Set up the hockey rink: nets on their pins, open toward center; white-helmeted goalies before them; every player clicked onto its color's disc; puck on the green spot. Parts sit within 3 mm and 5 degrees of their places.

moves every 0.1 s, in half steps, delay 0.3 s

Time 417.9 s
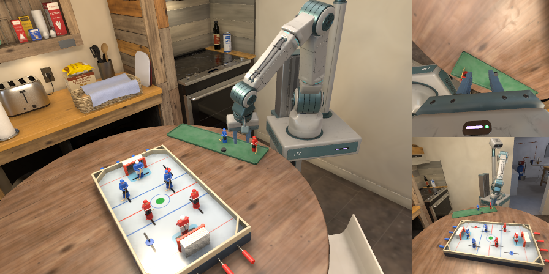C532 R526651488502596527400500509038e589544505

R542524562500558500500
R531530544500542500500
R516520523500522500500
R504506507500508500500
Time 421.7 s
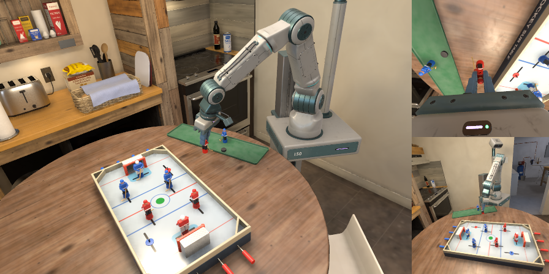C532 R480649482477597512458501409013e568550500

R417494462500422500500
R421498461498424500500e424536524
R426504466498428500500e422544525
R441520475499444502500e436544515
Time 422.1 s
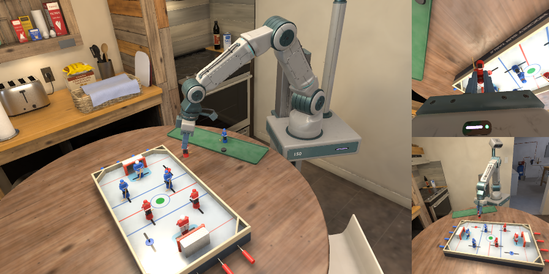C532 R462648474475597496515500401013e554556503

R461530483500462502500e452536507
R483520490500482502500
R495506497500494500500
hold
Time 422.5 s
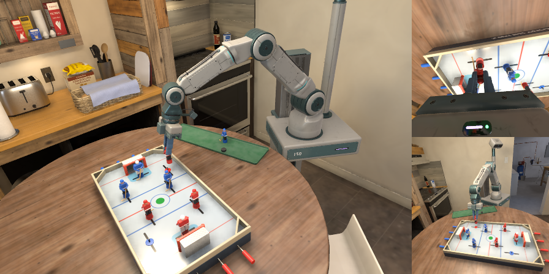C532 R448652468478597486556500417013e540565506

hold
hold
R500504500
R500508500
R498510500
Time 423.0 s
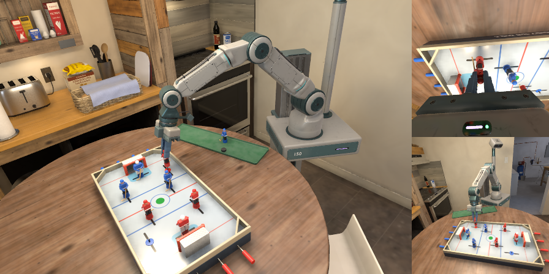C532 R448652468479597485557500418013e538566507

R500510500
R500510500
R500510500
R500512500
